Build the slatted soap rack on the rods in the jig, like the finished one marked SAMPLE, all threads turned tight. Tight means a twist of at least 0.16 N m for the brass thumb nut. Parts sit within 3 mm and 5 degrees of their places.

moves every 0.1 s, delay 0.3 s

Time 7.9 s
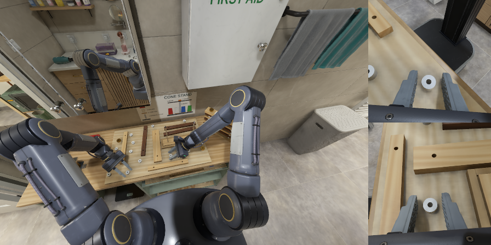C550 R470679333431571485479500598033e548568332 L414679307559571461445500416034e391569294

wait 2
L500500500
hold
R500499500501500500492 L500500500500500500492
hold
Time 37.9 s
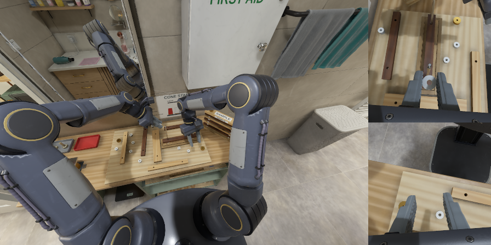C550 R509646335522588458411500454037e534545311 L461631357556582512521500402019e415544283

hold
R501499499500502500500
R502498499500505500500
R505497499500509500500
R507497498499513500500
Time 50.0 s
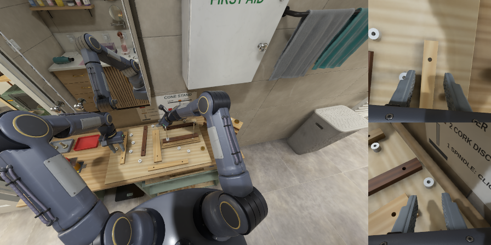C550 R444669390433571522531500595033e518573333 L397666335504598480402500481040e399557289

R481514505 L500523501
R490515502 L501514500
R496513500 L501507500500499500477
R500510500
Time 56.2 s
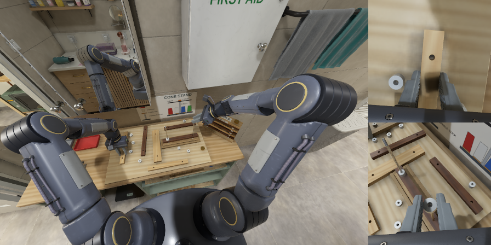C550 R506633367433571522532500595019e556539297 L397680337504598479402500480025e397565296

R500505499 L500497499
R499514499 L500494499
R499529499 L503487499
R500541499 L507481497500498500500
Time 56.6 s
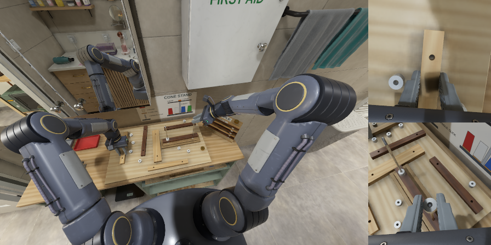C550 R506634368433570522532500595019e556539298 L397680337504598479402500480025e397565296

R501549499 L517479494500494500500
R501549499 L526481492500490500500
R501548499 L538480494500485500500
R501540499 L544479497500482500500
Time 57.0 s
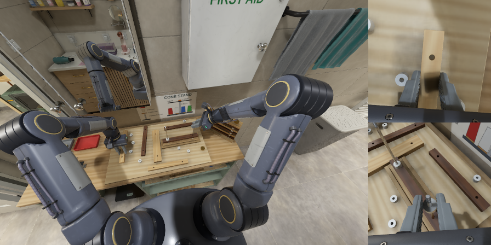C550 R506649368433570522531500595019e557546308 L400674336505598480403500476025e399560293

R500528499 L548478501500481500500
R500515499500500500513 L548479503500480500500
R500506499 L549479505500479500500
L548479506500479500500
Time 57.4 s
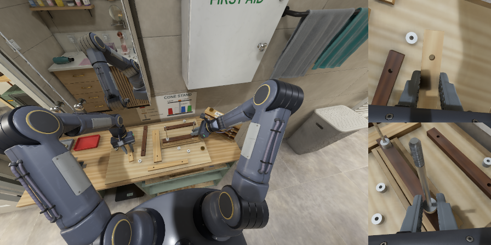C550 R506667367433570522531500595019e559556320 L417665335509598482411500454025e406553290

L548480507500480500500
L547480507501480499500e517493499
R503497498 L548479508501480499500
R508493496 L547480508500480500500
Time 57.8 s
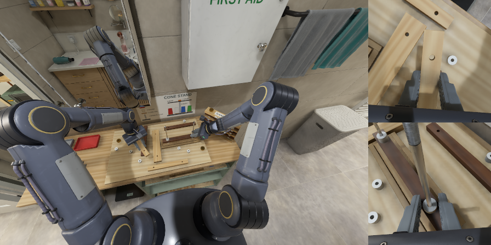C550 R506668368432570522531500595031e559557321 L437657338514598485428499430025e416548289

R519485492500499500500 L546480508500480500500
R528476487500498499500 L547480509500479500500
R534469482500495498500 L547479509501479500500
R535465479500492497500 L546480509501480500500
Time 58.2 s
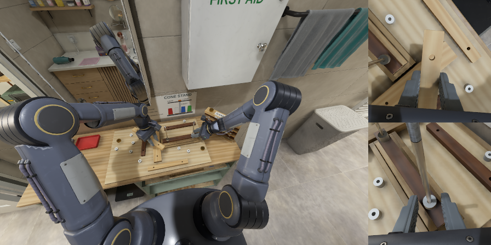C550 R509666366432570522531500595032e560555318 L456649341517598489451499413025e424545288

R536462476499490497500 L547480510501480499500
R535461476499489497500 L546480511500480499500
R534461476499489497500 L546480512500479500500
R534462477499490496500 L545480513500480500500
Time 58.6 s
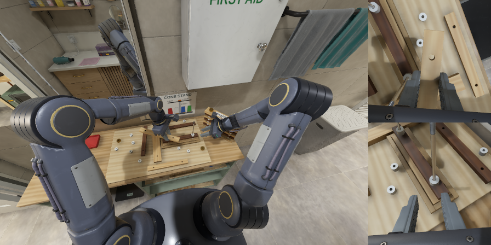C550 R522654360433572517524499597032e562547308 L473642345519598495475500403025e432543288

R529467479499492497500 L540483514501482500500
R524472483499494498500 L536486515501483500500
R515482489500496499500 L526491514500487500500
R507491494 L516496513500492500500
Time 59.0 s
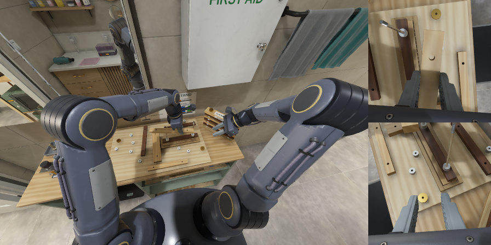C550 R537637350435576506509500600032e564539290 L494634352520598501506500400025e447544288

R501496497 L506500512501496499500
L500502509
L497502505
L498501502500500500500
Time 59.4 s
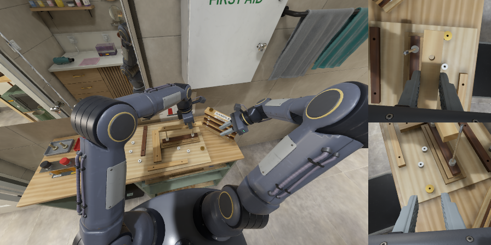C550 R542633347436576504506499600032e565537286 L502631357520598504519500402025e453546290

hold
hold
L499499499
hold
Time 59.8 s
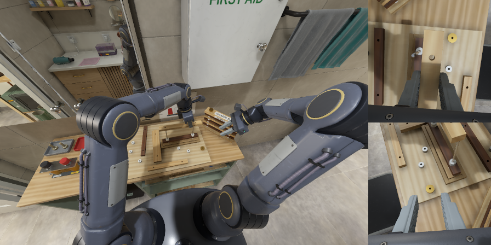C550 R542632347436576504505500600032e565537286 L502632359520598504520500402025e454548292

hold
hold
L498499498
R498499499
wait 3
L498499503
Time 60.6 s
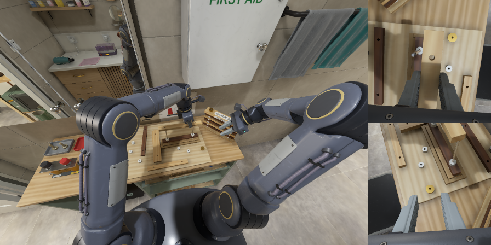C550 R541632347436576504505500600032e565537286 L501632359520598504520500402025e454548292

L497499508500499500500
L496499512
L496499512
L497499510
L498501506
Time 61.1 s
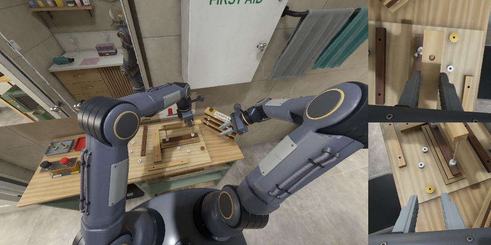C550 R541632347436576504505500600032e565537286 L501632362520598504521500402025e454549294

L499502502
L499502500
L499502499
L499504498
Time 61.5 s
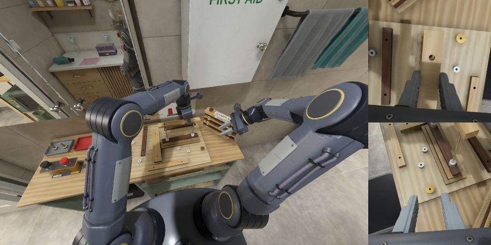C550 R541632347436576504505500600032e565537286 L500633365520598504521500402025e455551296

L499505499
L499505499
hold
hold
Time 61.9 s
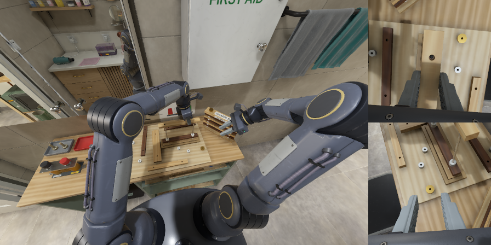C550 R541632347435576504505500600032e565537286 L500634366520598504521500402025e455552296

hold
L499504498
L499512498
L499526499
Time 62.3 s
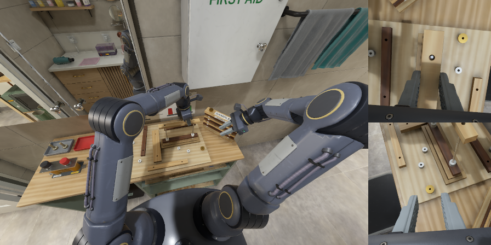C550 R541632347435576504505500600032e565537286 L500636366520598504521500402025e455552297

L499536499
L499543499
L499545499
L499541499e503518515
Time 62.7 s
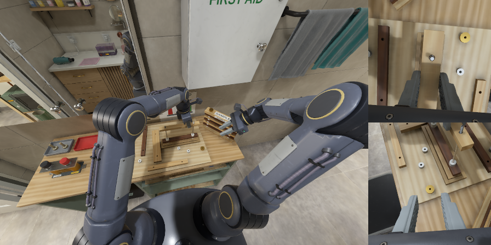C550 R541632347436576504505500600032e565537286 L500645366520598504521500402025e456555299

L499537499e502517514
L500524499e502512509
L500513498500499500513e502507505
L499504498
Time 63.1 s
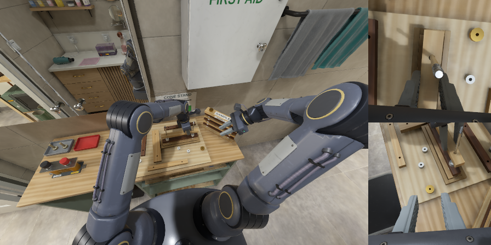C550 R541632347436576504505500600032e565537286 L500663366520598504521500402025e457562305

L499501499
L499499499
hold
hold
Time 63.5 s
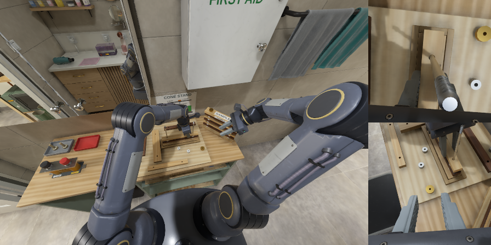C550 R541632347436576504505500600032e565537286 L500667365520598504522500402032e458564306

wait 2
R498499498500500500503
R495500498500499500500 L499496499
R490502497 L499492499
R477507494500497499500 L497482497
R464511491500495498500 L494473493501499499500
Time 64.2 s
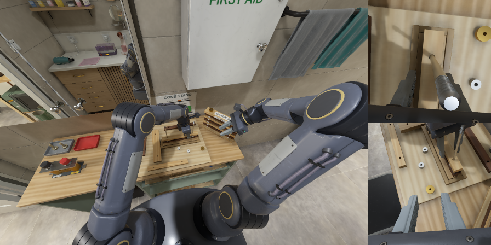C550 R541633347435576504505500600032e565537286 L500667366520598504522500402038e458563306

R453514488500493498500 L485466484501496498500
R449515488500493499500 L476466476501493497496
R448516488500493499500 L468469471501491496500
R448516488500493498500 L462475469501491495500
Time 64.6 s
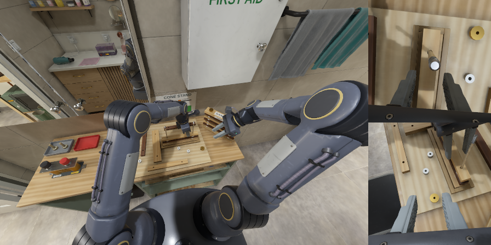C550 R528637344437577499498500600035e563537287 L497657363521598506524500403038e454556301

R448516488501493498500 L456486469502490494500
R448515488501493499500 L453496472502489494500
R447516488501493499500 L449503479503489493500
R448516488500494499500 L448507487504490493500
